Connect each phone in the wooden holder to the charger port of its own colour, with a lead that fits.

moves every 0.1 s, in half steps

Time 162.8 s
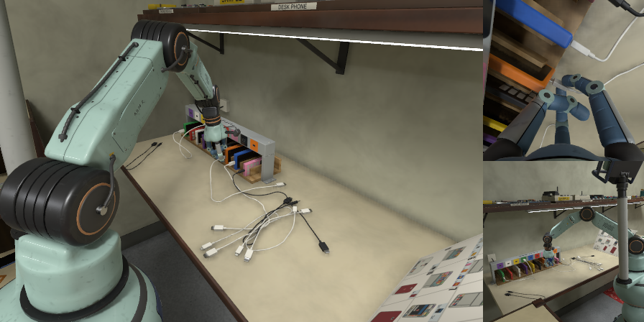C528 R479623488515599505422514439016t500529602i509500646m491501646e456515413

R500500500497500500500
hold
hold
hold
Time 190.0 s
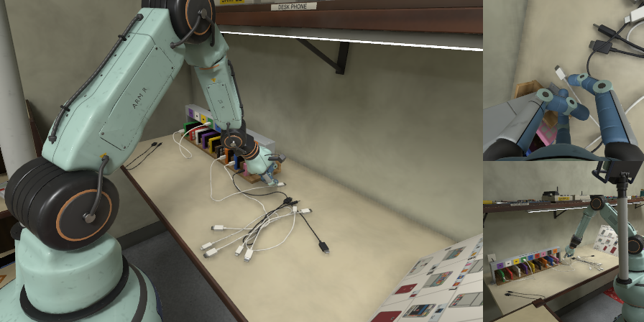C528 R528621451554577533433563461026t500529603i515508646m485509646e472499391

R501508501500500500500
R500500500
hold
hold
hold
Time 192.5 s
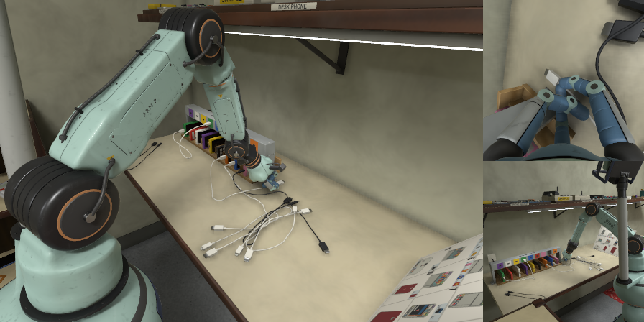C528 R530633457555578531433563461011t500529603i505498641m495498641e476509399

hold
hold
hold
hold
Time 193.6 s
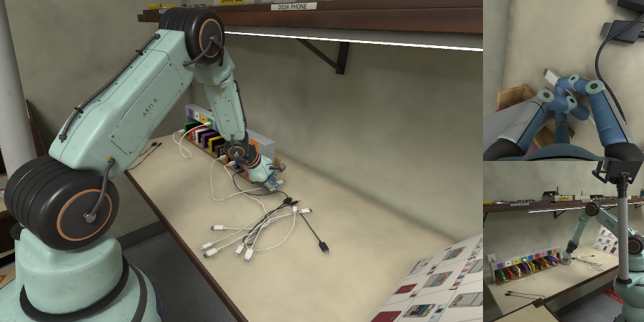C528 R530633457555578531433563461012t500529603i506497641m495497641e476509399

R496476499501500499500
R490450493504500499500
R477428486506498497500
R466416483504498496500
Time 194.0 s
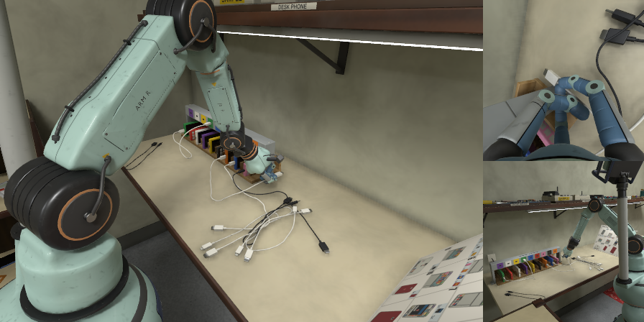C528 R528623456555576534434565462012t500529603i506497641m495497641e472502394

R453408479503498497500
R442408477503498497500
R432412475504496496500
R425418480503494497500
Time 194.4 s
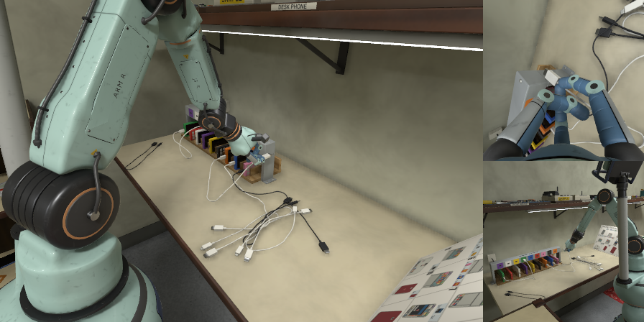C528 R516604451557573537437568463012t500529603i506497641m495497641e461487382

R419426483503492500500
R414434488503490500500
R407450498501490501500
R408472514497492503500
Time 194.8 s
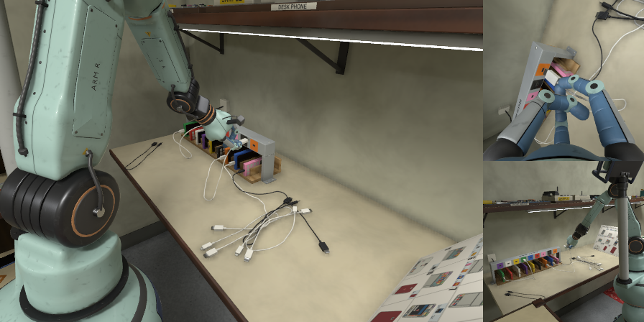C528 R495588449554572543440569460012t500529603i506497641m495497641e449477368

R442514539492498503500
R485552561487504504500
R518564562489508506500
R533550549494510503500
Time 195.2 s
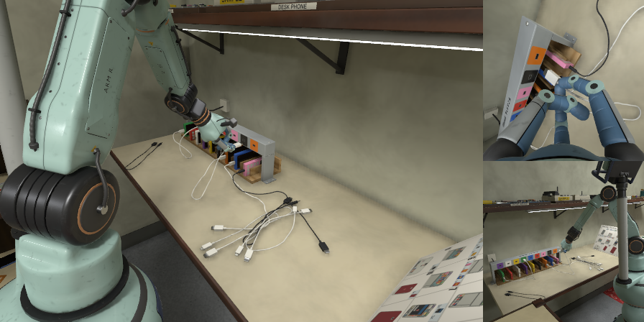C528 R492598460553577535436564457012t500529603i506497641m495497641e450483380

R533532532497508500500
R526520522500504500500
R516512513501502499500
R506504506
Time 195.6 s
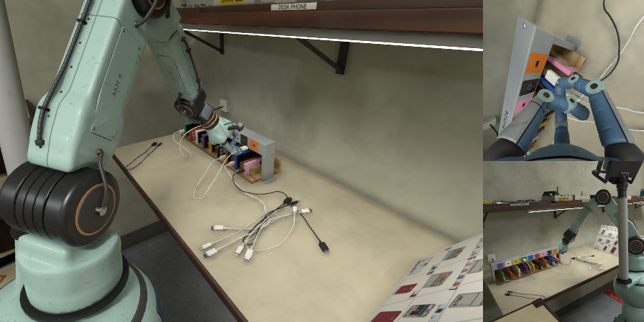C528 R497602464555577532435564459012t500529603i506497641m495497641e453488388

R501500501
R500500500500500500500
hold
hold
R507498504
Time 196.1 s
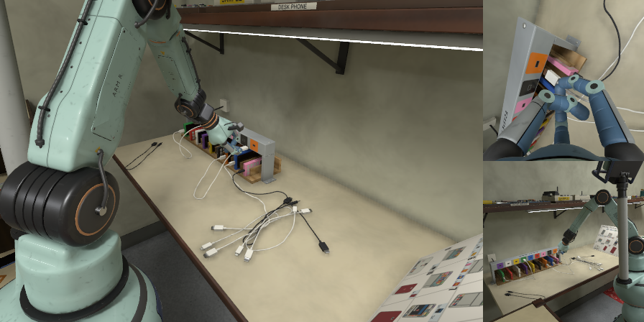C528 R497602465555577532435564459012t500529603i506497641m495497641e453488388

R513498507
R514500508501500501500
R514500508
R514500508
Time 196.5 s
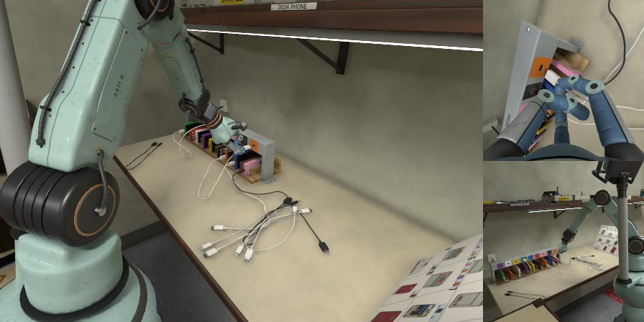C528 R500602466554577533435564459012t500529603i506497641m495497641e454489389

R513500510
R509500508
R506504506
R501504504501498499500
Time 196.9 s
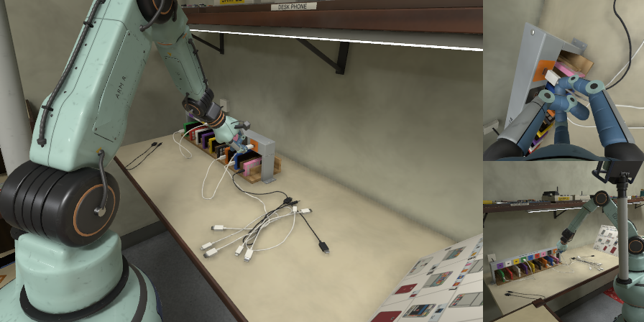C528 R502602468554577533435564459012t500529603i506497641m495497641e455490390

R501504504
R501502504
R503502506
R504500504
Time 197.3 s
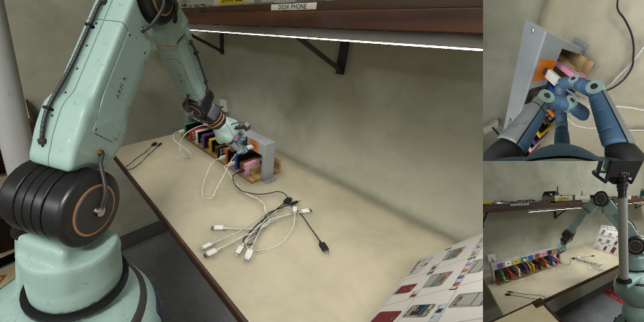C528 R502603469555577534435564459011t500529603i506497641m495497641e455491390

R507500504
R509498506
R509498506m513497492
Rm513495490
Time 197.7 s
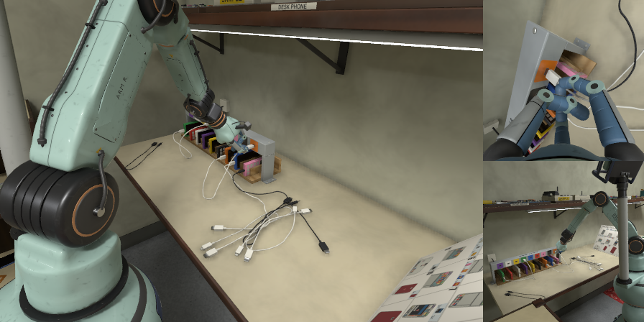C528 R503603469555577534435564459011t500529603i506497641m495498641e455491391

Rm514494490
Rm513494490
hold
R506500503
R507498504
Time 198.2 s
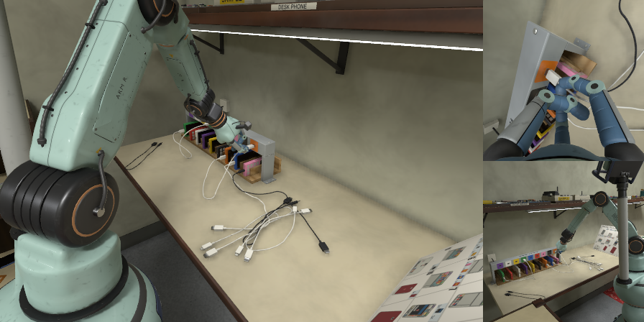C528 R503603469555577534435564459011t500529603i506497641m495498640e455491391

R511498506
R514498508
R517498511
R516498513
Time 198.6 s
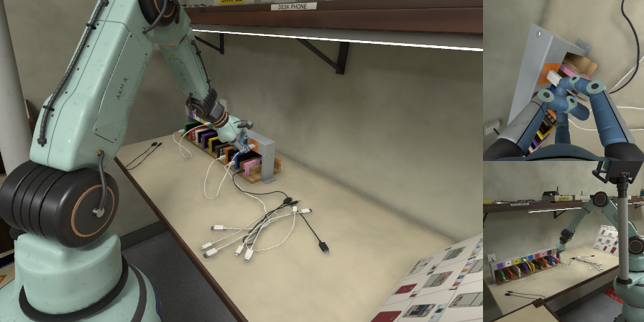C528 R504602470554577534435564459010t500529603i506499641m496499641e456491391

R516498513
R513500510
R510504507
R506506503
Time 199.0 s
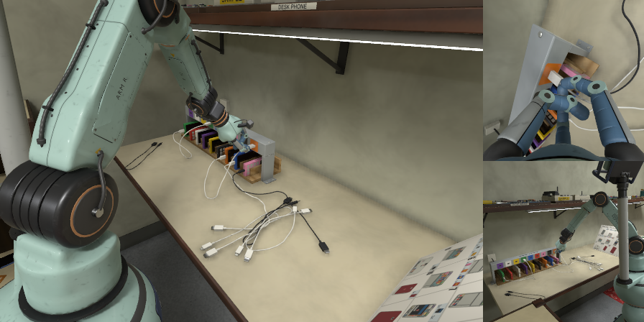C528 R504602470555577534435564459010t500529603i506500641m496500641e456491391

R504506501m513491490
hold
hold
Ri504508505m495503502
Ri508510506m484509504
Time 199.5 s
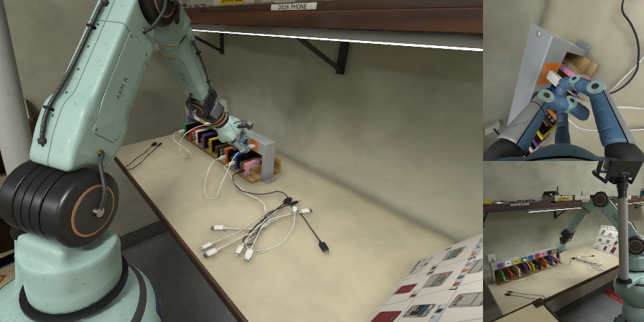C528 R504602470555577534435564459011t500529603i506499641m495499640e456491391

Ri509510505m484509503
Ri508507503m482507503
R499502501i504503501m488505503
Ri501501501m500502503
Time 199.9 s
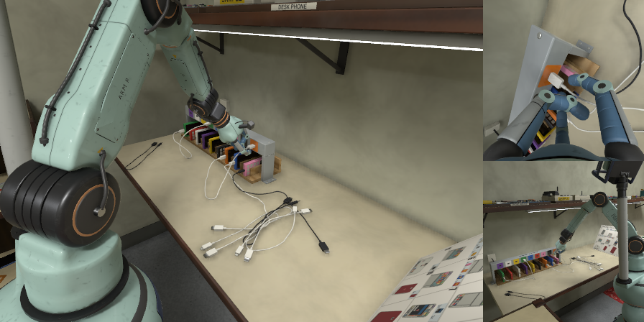C528 R505603471555577534435564459030t500529603i515509646m478508644e456492391

Rm507500502
Rm508499501
Rm506499501
hold
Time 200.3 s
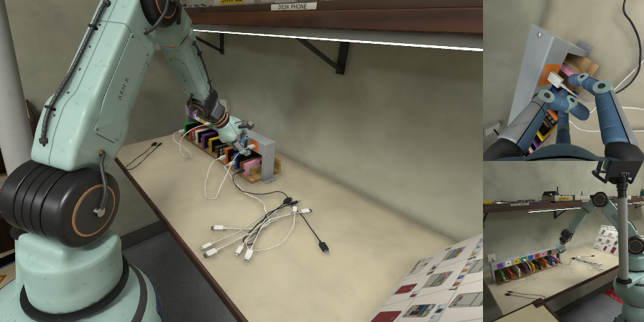C528 R505603471555577534435564459028t500529603i515509647m483509647e456492391

hold
R494472494
R490444487501502501500
R488428466506516503500
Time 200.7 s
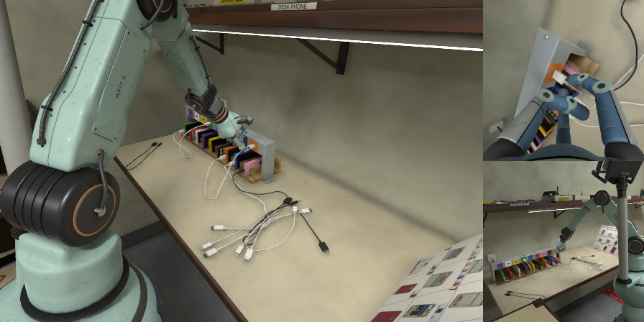C528 R504597469555577534435564460027t500529603i515509647m485509647e455488387

R495428445510532504500
R516450423510548507500
R537478405506560508500
R554498396503564508500
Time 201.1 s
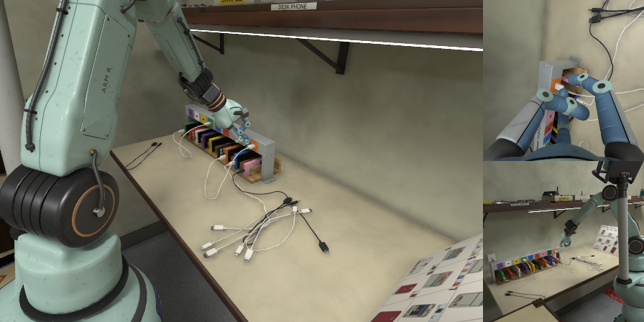C528 R507586453560577520423563487027t500529603i515509647m485509647e452481376

R561512397501564507500
R567522400497564506500
R568530402494564506500
R570536403496566504500
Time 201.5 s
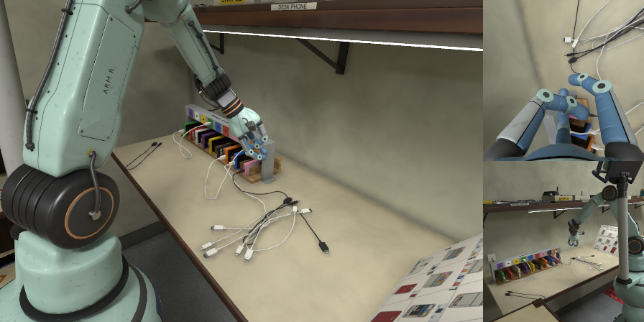C528 R518589433560580496422560519026t500529603i515509647m485509647e457482376

R571540404494566503500
R570544409494564503500
R565550416494562503500
R564554420496562501500
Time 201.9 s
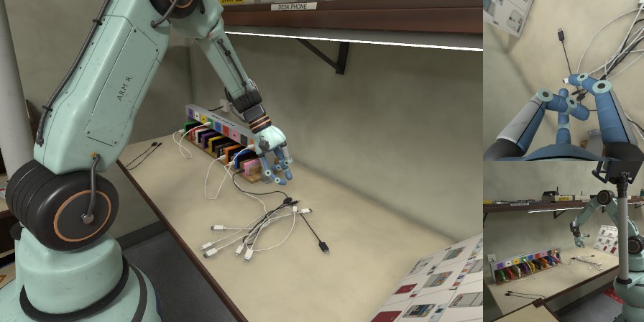C528 R534599410546581464440559555027t500529603i515509647m485509647e469489380

R563560424496564501500
R557564433496560501500
R547564446496554501500
R535556461497542500500
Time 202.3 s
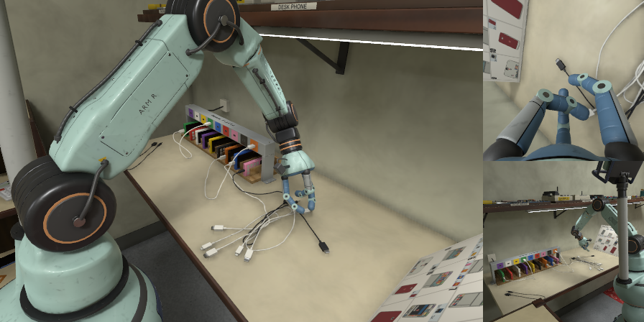C528 R545613395524580445469560574027t500529603i515509647m485509647e485503385

R522546477497530500500
R514538486497518500500
R511534491497508500500
R507522496
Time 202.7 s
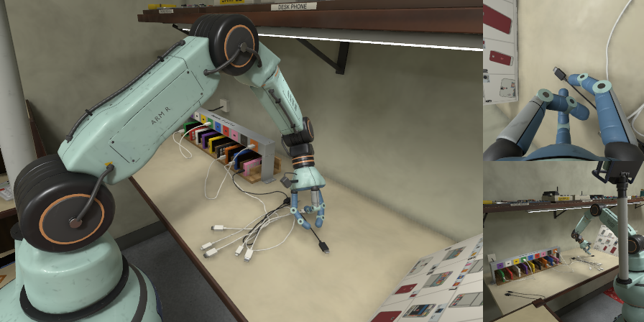C528 R549622391515579440481561577026t500529603i515509647m485509647e492512387

R501508499500500500500
R500500500
R500500500
hold
hold
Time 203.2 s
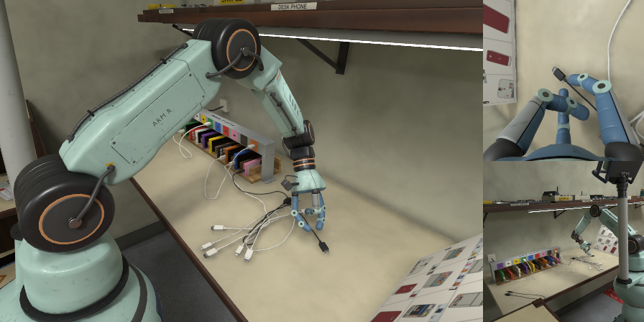C528 R549623391515579440481561577027t500529603i515509647m485509647e493513387

R508512491499502501500
R518524484
R524528481500504500500
R521526484
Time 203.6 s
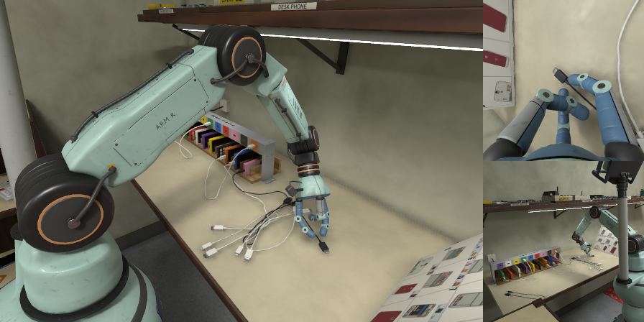C528 R552626389514579440481562576026t500529603i515509647m485509647e496517387

R513524490500502500500
R504522496
R500516500
R499514499i500502500
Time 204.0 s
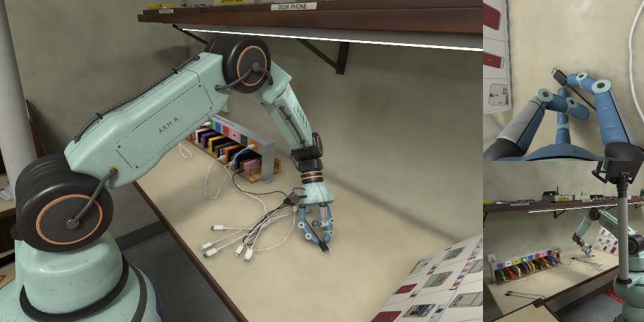C528 R554630387513579440483562577024t500529603i515506646m485506646e498520387

R500514497i500505501m499505501
R500514497500500500500i501509502m499510502
Ri502513503m498514503
Ri503518504m496519504
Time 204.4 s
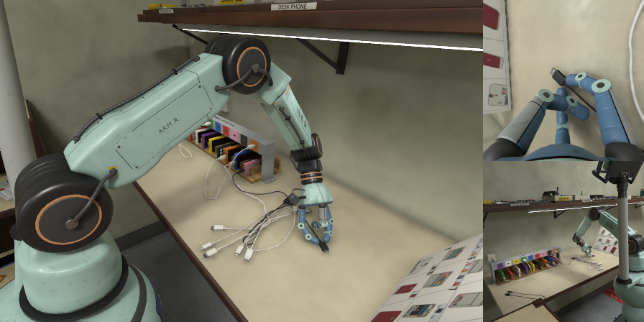C528 R554631387513579440483562577023t500529603i514505645m486505645e498520387

Ri504522505m495523505
hold
hold
Ri490495499m510495499
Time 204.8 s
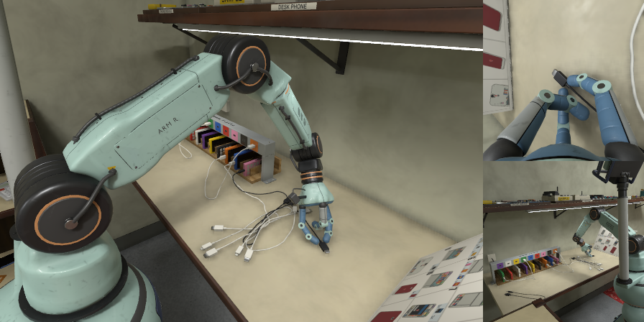C528 R554630387513578439483562577024t500529603i514508646m486508646e498520387

Ri479488488m521488488
hold
Ri490495493m510495493
Ri487496491m514496491
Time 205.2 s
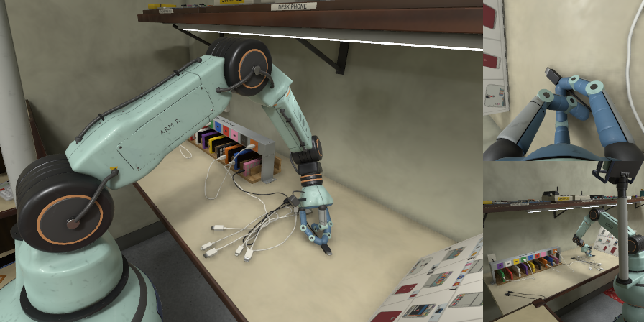C528 R554633387513579440483562577011t500529603i505498641m494498642e498521387

hold
hold
hold
Ri486498492m514498492
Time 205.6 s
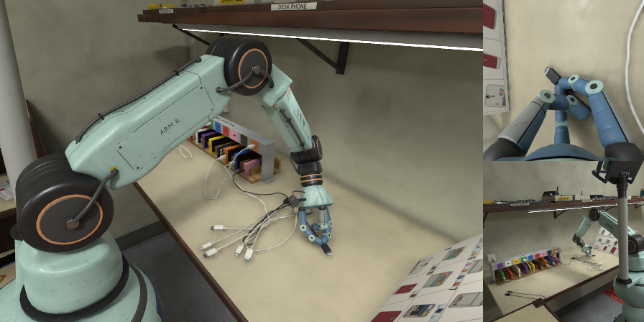C528 R554632387513579440483562577011t500529603i505497641m495497641e498521387

hold
hold
hold
hold
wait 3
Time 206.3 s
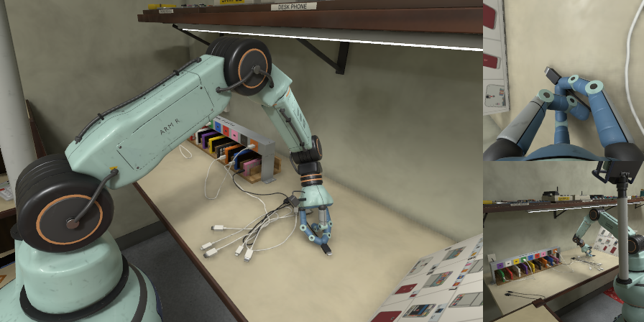C528 R554632387513579440483562577011t500529603i505497641m495497641e498521387

hold
hold
hold
hold
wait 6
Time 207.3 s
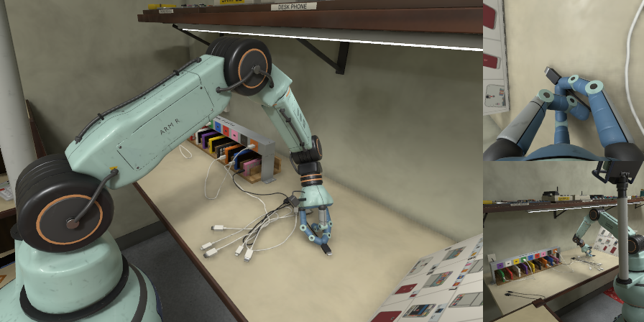C528 R554632387513579440483562577011t500529603i505497641m495497641e498521387

R497474503501496499500
R492446509503490497500
R473424524503474500500
R455418540501458501500
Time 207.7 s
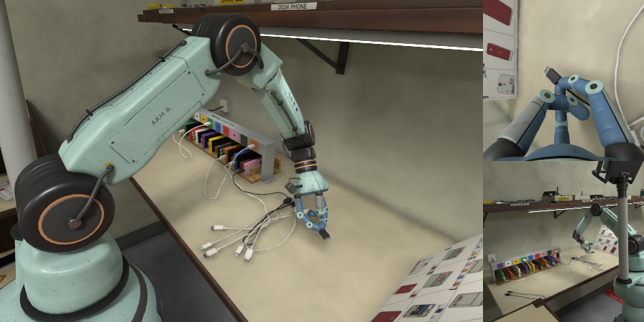C528 R552623390519579442476561576011t500529603i505497641m495497641e493511386

R438424560500450503500
R427436572499446504500
R422448577499444507500
R420458579500446506500
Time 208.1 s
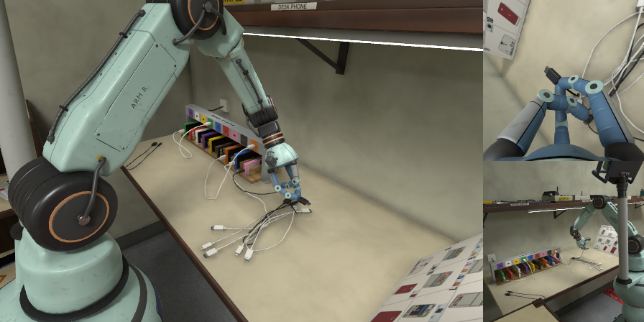C528 R535607407540580456443559557011t500529603i505497641m495497641e476496385

R420464582500448503500
R419468583500448503500
R419472586500448503500
R420474584500448503500
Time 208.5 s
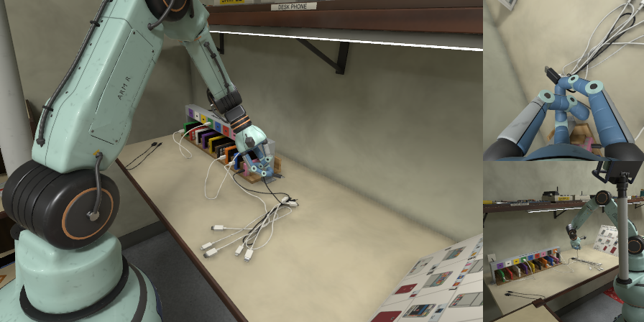C528 R518600425553581474425559530011t500529603i505497641m495497641e462489384

R423478584501450501500
R425482583501452501500
R426486584501454501500
R423488587501454499500
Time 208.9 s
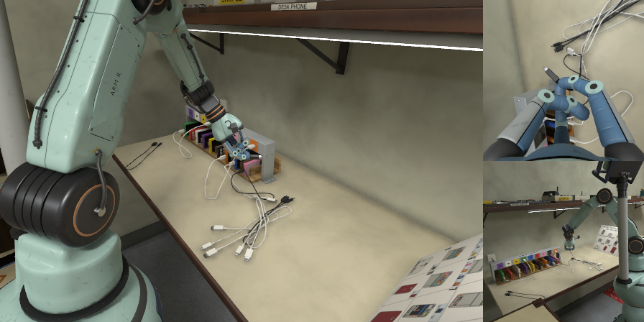C528 R502597444558581495419558502011t500529603i505497641m495497641e453486385

R425492589501454499500
R426494590501454499500
R429498593501454499500
R432502596501454496500
